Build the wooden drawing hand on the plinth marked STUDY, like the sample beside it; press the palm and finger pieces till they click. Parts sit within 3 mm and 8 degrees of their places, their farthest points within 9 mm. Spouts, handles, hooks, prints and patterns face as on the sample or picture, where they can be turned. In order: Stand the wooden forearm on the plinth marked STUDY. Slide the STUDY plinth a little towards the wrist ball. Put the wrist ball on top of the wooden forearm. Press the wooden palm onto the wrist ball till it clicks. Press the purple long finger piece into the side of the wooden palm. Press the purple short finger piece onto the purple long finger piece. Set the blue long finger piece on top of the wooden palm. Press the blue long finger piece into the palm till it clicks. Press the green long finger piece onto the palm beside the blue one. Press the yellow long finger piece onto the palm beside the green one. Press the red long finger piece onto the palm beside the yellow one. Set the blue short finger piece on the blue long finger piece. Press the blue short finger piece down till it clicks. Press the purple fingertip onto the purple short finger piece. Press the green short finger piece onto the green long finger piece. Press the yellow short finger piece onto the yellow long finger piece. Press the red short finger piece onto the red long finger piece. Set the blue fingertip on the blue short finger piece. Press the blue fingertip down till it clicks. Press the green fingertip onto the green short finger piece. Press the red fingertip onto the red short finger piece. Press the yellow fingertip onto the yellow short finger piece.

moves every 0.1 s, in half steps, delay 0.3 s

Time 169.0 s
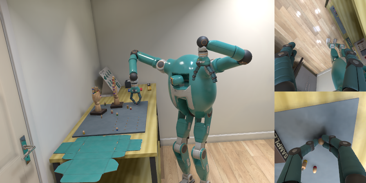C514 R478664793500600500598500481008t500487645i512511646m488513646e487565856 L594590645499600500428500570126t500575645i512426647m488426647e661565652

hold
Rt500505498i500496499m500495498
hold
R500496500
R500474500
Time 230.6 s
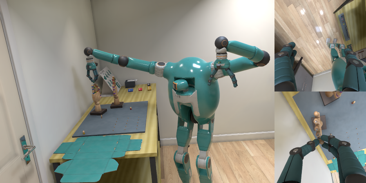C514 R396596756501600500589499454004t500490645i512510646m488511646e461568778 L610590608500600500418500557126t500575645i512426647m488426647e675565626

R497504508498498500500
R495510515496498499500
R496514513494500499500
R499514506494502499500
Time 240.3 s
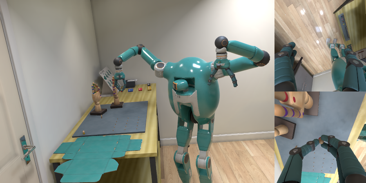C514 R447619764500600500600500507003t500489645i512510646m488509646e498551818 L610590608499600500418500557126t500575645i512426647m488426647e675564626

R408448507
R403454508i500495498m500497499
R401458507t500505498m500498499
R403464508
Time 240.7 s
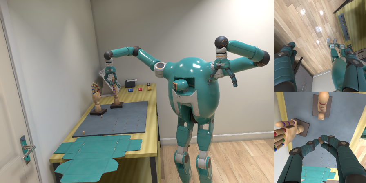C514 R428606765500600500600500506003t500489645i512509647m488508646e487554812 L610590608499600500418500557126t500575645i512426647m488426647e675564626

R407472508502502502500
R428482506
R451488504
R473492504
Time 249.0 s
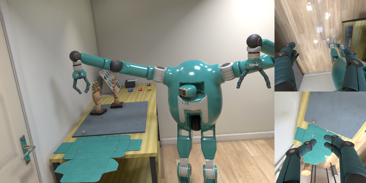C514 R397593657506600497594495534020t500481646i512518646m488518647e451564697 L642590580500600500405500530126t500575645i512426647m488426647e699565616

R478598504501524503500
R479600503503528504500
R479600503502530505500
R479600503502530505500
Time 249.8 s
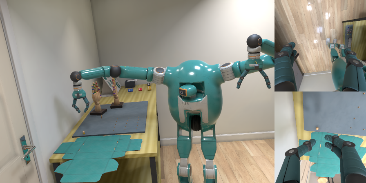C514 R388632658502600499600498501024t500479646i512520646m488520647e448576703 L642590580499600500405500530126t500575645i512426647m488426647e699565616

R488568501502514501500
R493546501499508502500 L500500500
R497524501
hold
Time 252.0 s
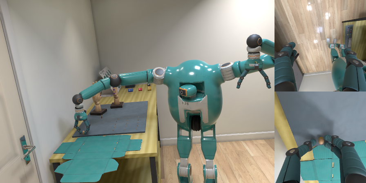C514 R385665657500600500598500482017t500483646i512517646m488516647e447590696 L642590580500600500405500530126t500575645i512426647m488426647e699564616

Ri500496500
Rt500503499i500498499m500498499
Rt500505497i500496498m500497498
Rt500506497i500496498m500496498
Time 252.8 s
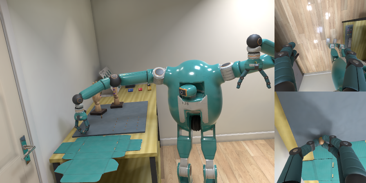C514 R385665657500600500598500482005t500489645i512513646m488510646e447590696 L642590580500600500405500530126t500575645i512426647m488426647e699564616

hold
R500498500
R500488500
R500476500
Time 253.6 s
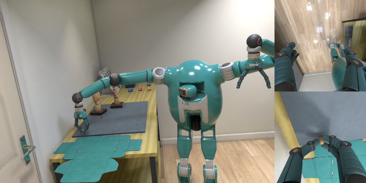C514 R385661657500600500598500482005t500489645i512512646m488510646e447587697 L642590580500600500405500530126t500575645i512426647m488426647e699564616

hold
hold
B499500499
B491497493
B477493483
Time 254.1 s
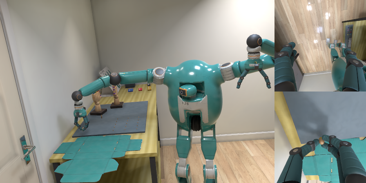C514 R385659657500600500598500482005t500489645i512512646m488510646e447587698 L642590580500600500405500530126t500575645i512426647m488426647e699564616

B462489472
B452487465
B450486464
B456488468
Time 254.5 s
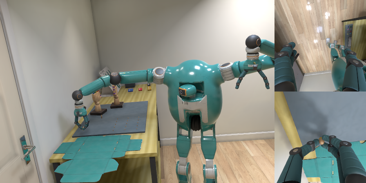C514 R384659669500600501598500479005t500489645i512512646m488510646e447587713 L638591583500600501406499534126t500575645i512426647m488426647e696565620

B468491476
B484495488
hold
hold
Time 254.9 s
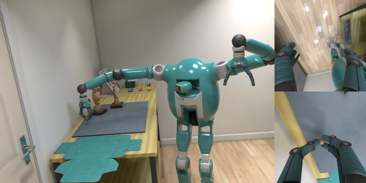C514 R384659713500600499595500469005t500489645i512512646m488510646e451587746 L628590602500600499410500543126t500575645i512426647m488426647e689564630

hold
hold
hold
hold
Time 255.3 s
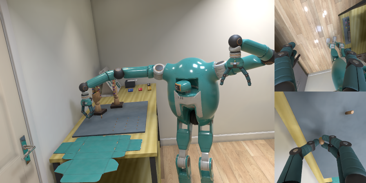C514 R384659716500600500595500468005t500489645i512512646m488510646e451587747 L627590602500600500410500544126t500575645i512426647m488426647e689565630

hold
R506476500
R515450505
R527426515500502500500
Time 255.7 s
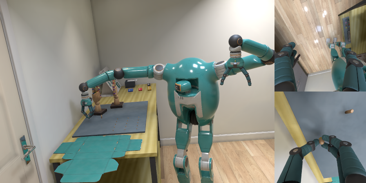C514 R384659717500600500595500468005t500489645i512512646m488510646e451587747 L627590603499600500410500544126t500575645i512426647m488426647e689564630

R539414522
R547408528500502500500
R548410533i500493498
R544412538499502497500
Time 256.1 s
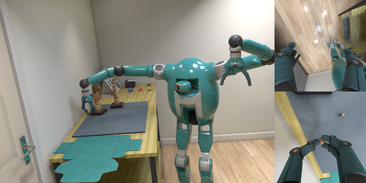C514 R388647719500600500594500467005t500489645i512512646m488510646e454576757 L627590603500600500410500544126t500575645i512426647m488426647e689564630

R540414543499504497500
R536412550
R530412554500502500500
R522414560501502498500
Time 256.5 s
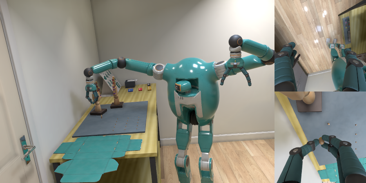C514 R398628726500600500594500466005t500489645i512512646m488510646e461565770 L627590603500600500410500544126t500575645i512426647m488426647e689564630

R514416564501504498500
R504420569e518490523
R494426574
R482438578501502498500
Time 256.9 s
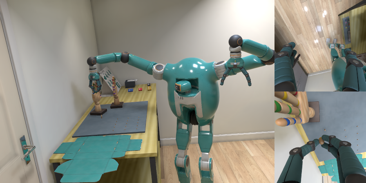C514 R404609739500600500593500464005t500489645i512512646m488510646e468558779 L627590603499600500410500544126t500575645i512426647m488426647e689564630

R475454576503502499500
R477484556
R482508534
R491512516
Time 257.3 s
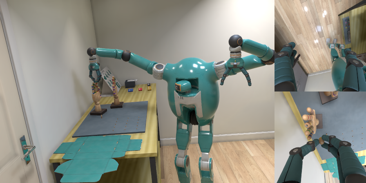C514 R401594755500600499593499463004t500489645i512512646m488510646e468557779 L627590603499600500410500544126t500575645i512426647m488426647e689564630

R496504505
hold
hold
hold
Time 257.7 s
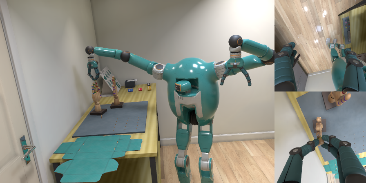C514 R398595761500600500593500463004t500489645i512512646m488510646e468558779 L627590603500600500410500544126t500575645i512426647m488426647e689564630

hold
R493506508496500499500
R489514515492500497500
R491518514490500499500
R496516507492500499500
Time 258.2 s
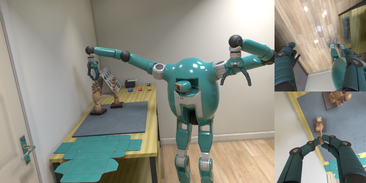C514 R398595761500600500593500463004t500489645i512512646m488510646e467558778 L627590603499600500410500544126t500575645i512426647m488426647e689564630

R499514502
R500512500498500499500t500506498i500493497
R500506500
hold
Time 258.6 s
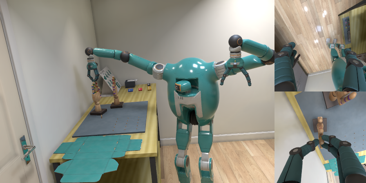C514 R396598764501600494593496463004t500489645i512512646m488510646e467559779 L627590603499600500410500544126t500575645i512426647m488426647e689564630

hold
R500506500t500510496i500490496m500494498
R500510500t500513494i500488495m500491497
R500512500t500513494
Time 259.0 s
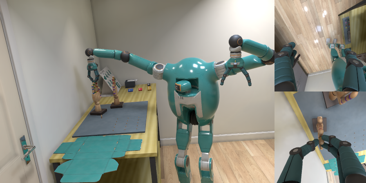C514 R396599764502600493593496463004t500489645i512511646m488510646e467559779 L627590603499600500410500544126t500575645i512426647m488426647e689564630

R498514499t500513494i500488495
R496516501
R496518501
R496520499
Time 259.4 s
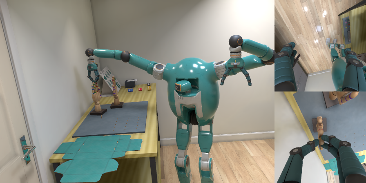C514 R397600764501600493593496463003t500490645i512511646m488509646e468559780 L628590603499600500410500544126t500575645i512426647m488426647e689564630

R496520499
Rt500513494i500490497m500490496
hold
R498514499
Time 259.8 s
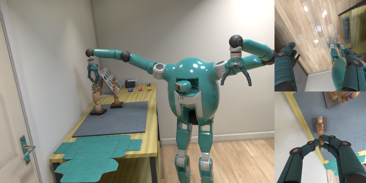C514 R397601764501600493593496463003t500490644i512511645m488509646e468559780 L628590603499600500410499544126t500575645i512426647m488426647e689564630

hold
hold
R498508499
R500502500t500510496i500492497m500493497
R500502500t500503499i500497499m500497499
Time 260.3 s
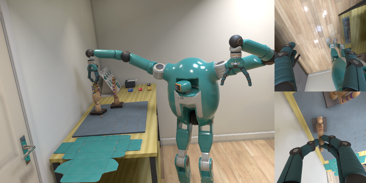C514 R397601764501600493593496463003t500490644i512511646m488509646e468559780 L628590603499600500410499544126t500575645i512426647m488426647e689564630

Rt500499500i500501500m500501500
Rt500498500i500502500m500502500
Rt500497500i500503500m500503500
Rt500497500i500504500m500504500
Rm500504500
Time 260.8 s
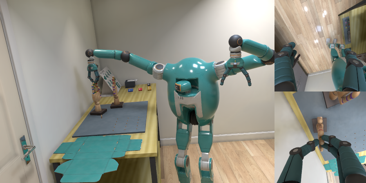C514 R397601764501600493593496463006t500488645i512512646m488510646e468559780 L627590603499600500410500544126t500575645i512426647m488426647e689564630

Ri500503500m500503500
Ri500500499m500502500 L500500500
Ri500499500m500501500
Rt500498500i500500501m500501500
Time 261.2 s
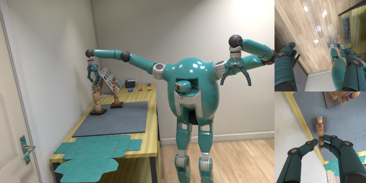C514 R397601764502600493593496463013t500485645i512516646m488515646e468559780 L627590603499600500410500544126t500575645i512426647m488426647e689564630

Ri500501501m500501500
Rt500498500
hold
Rt500499500m500501500
R501496498t500495500i500505500m500505500
R503480497t500487500i500513500m500513500
R507464492t500484500i500516500m500516500
R521452475
R536448455
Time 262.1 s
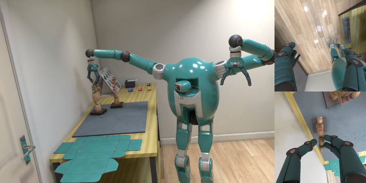C514 R397600764502600493593496463021t500480645i512518647m488518646e468559780 L627590603499600500410500544126t500575645i512426647m488426647e689564630

R549454441
R556462434
R559472431
R560480429
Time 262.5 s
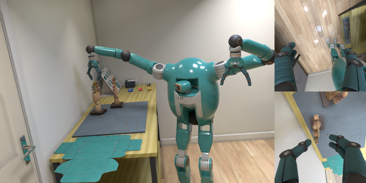C514 R402590757501600494593496463049t500466645i512532647m488532646e470556781 L627590603500600500410500544126t500575645i512426647m488426647e689564630

R556488434498500499500
R551498441
R537510458
R522516473
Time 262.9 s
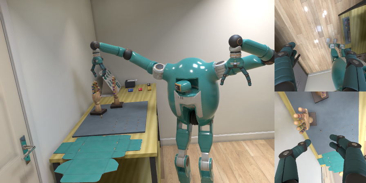C514 R415584742501600494593497463050t500466645i512533647m488533646e473554784 L627590603500600500410500544126t500575645i512426647m488426647e689564630

R508512488
R501506496
R500502500
hold
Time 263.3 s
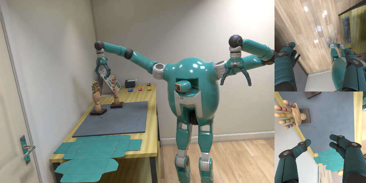C514 R423586734502600494593496463050t500466645i512533647m488533646e474554785 L627590603500600500410500544126t500575645i512426647m488426647e689564630

hold
hold
hold
hold
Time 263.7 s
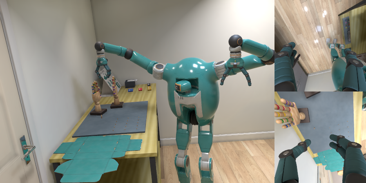C514 R423587734502600493593496463050t500466645i512533647m488533646e474554785 L627590603499600500410500544126t500575645i512426647m488426647e689564630

hold
hold
hold
hold
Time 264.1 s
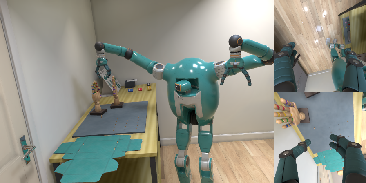C514 R423587734502600493593496463050t500466645i512533647m488533646e474554785 L627590603500600500410500544126t500575645i512426647m488426647e689564630

hold
hold
hold
hold
